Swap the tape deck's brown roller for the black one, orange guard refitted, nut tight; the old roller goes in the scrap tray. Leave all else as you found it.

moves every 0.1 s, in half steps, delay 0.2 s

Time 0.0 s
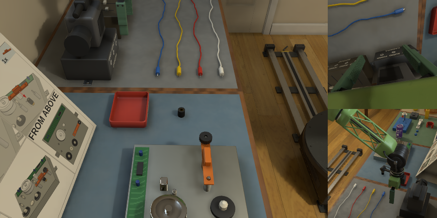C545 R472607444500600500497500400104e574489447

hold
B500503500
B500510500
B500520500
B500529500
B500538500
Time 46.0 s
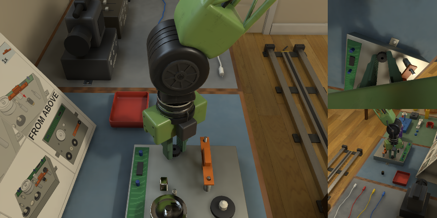C545 R504629342500600500584500554023e581480351

R500502500500500500511
hold
hold
hold
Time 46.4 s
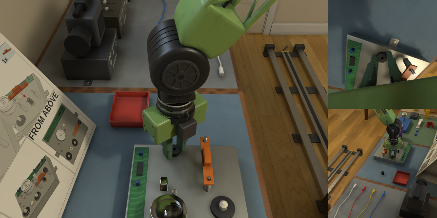C545 R504629342500600500584500554032e581480351

R500488500500506500500
R500468500500520500500
R502452500500530500500
R500448500500532500500
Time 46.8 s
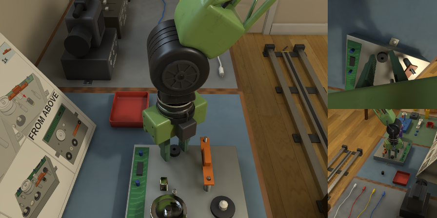C545 R504627342500600500586500551034e583478351

R509452493500530500500
R525460483500530498500
R538470475500532498500
R547484471500532500500
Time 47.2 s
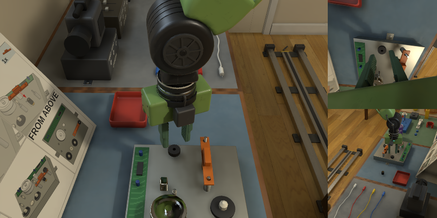C545 R506617341500600500596500529034e590472350

R549498467500532500500
R549510469500530500500
R536514477500524500500
hold
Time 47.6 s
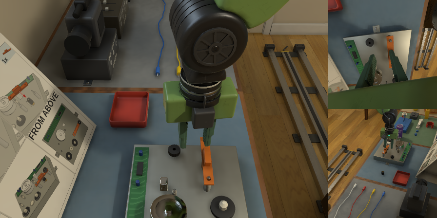C545 R516614335500600500600500505034e596467346

R502500498
hold
hold
R500514498500498500492
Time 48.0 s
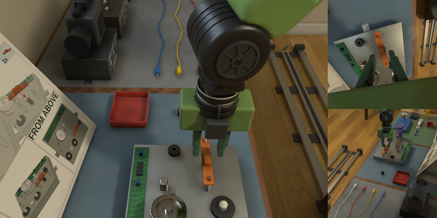C545 R520615333500600500600500497034e597467346

R500526498
R500528500
R502520500
R500510500
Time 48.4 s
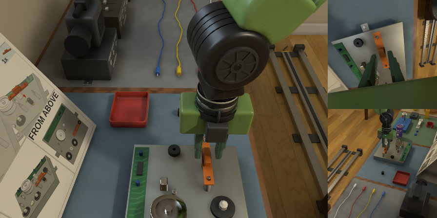C545 R520619333500600500600500498026e594469345

R500504500
R500500500500500500474
hold
hold
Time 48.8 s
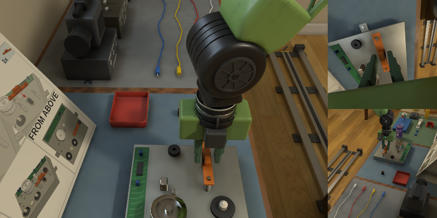C545 R520621333500600500600500498026e593469345

hold
hold
hold
R500496500
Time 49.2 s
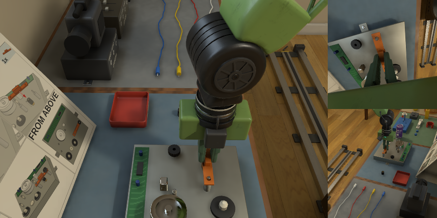C545 R520621333500600500600500498011e593469345

R500476500
R504458501
R524466500
R542490500
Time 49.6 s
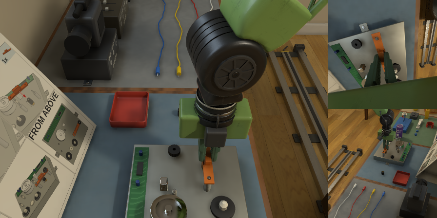C545 R520617333500600500600500498011e596467345

R549508499
R543520498
R524530500
R508538501
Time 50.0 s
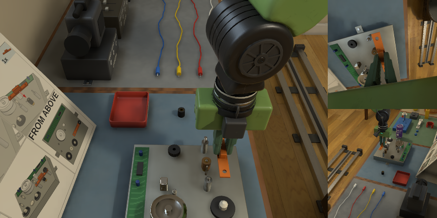C545 R528616333499600500600501498011e601463345

R500542500
R500540500
R500532500
R500524500
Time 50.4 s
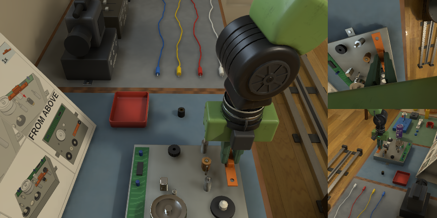C545 R531625333500600500600500498011e596467344

R500512500
hold
hold
hold
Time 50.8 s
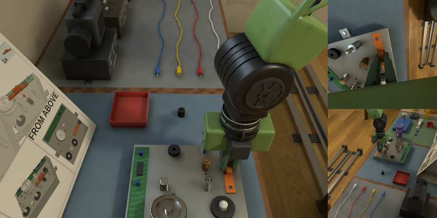C545 R531629333500600500600500498011e594469344

R500500500500500500513
hold
hold
hold
R500484500500500500510
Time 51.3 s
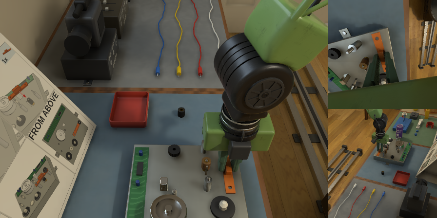C545 R531629333500600500600500498024e594469344

R500456500
R490446500
R472460500
R457482502
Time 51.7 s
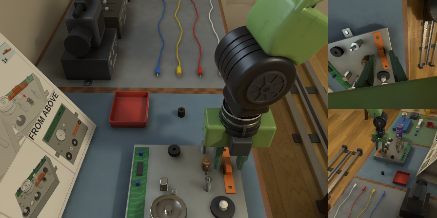C545 R530623333500600500600500498034e598466345

R451500503500502500500
R459508502
R480506501
R496500499
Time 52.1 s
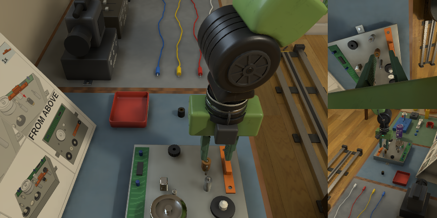C545 R521620333500600500600500497034e594468345

hold
hold
R502518500
R502536500
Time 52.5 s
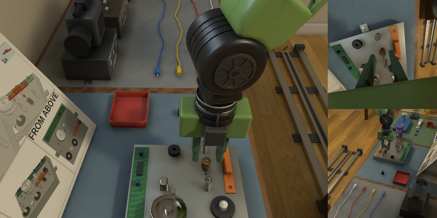C545 R520620333500600500600500497034e594469345

R500536500
R500522500
R500510500
hold
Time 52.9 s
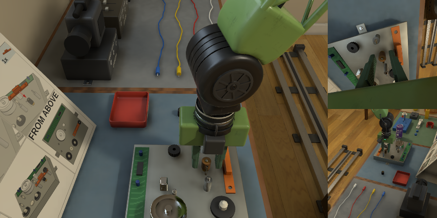C545 R520626333500600500600500497034e590472344

hold
R500500500500500500466
hold
hold
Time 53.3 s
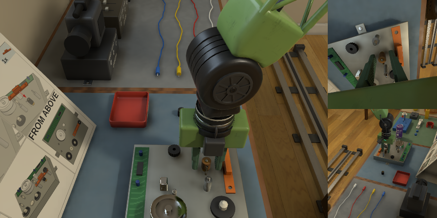C545 R520627333500600500600500497032e590472344

hold
hold
hold
R500482500
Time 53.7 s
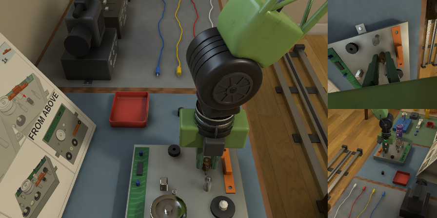C545 R520627333500600500600500497017e590472344

R500450500
R488436514
R466448539
R449470559
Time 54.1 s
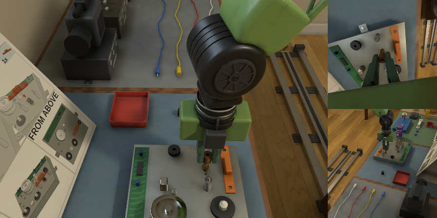C545 R519618334499600500600501497017e595468346

R444484566
R441494568500500500500
R439500570
R439502570
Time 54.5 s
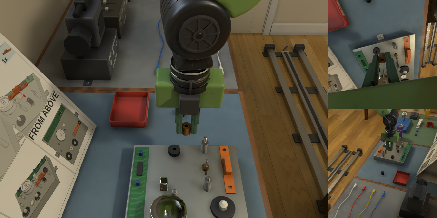C545 R507614348500600500600500497017e590471354

R439508568
R441512568
R441516568
R441522568
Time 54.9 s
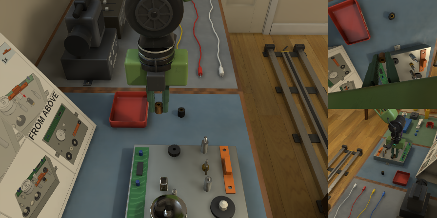C545 R493615363500600500600500497017e582478363

R444528566
R451542557
R459558546
R473554530
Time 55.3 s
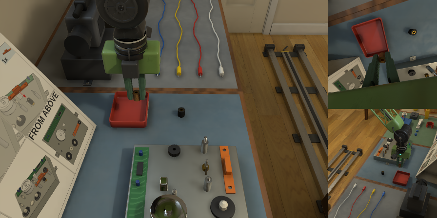C545 R481621377500600500600500497017e573488371

R488526514
hold
hold
hold
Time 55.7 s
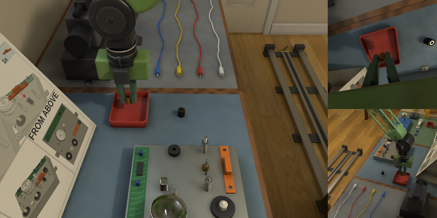C545 R477628381500600500600500497017e568494374

R500526500
R500548500
R500546500
R502524500
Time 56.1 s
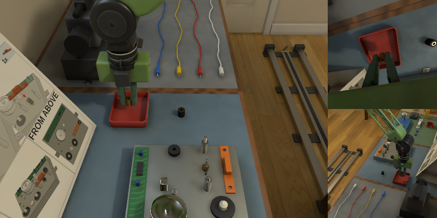C545 R477634381500600500600500497017e566497374

R500508500
hold
hold
R500502500500500500511
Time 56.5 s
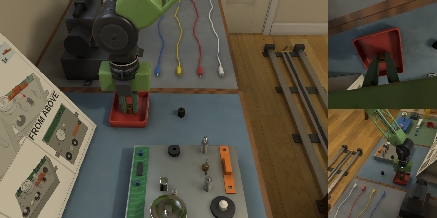C545 R477637381500600500600500497017e565498374

hold
hold
hold
R500494500
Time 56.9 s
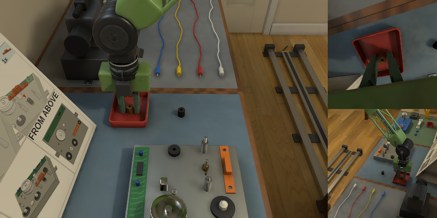C545 R477637381500600500600500497028e565498374

R500468500
R506444499500500500510
R541448496
R576470493
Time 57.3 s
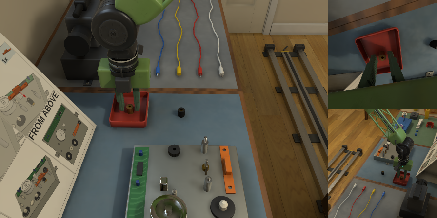C545 R478630381500600500600500497035e568494374

R596486492
R600498493
R598512492
R588520493
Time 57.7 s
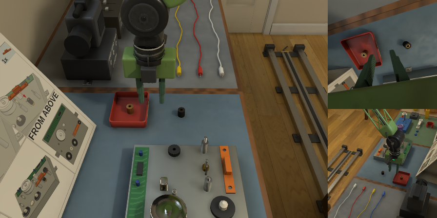C545 R497627380499600500600501497038e579482373

R554516494
hold
hold
hold
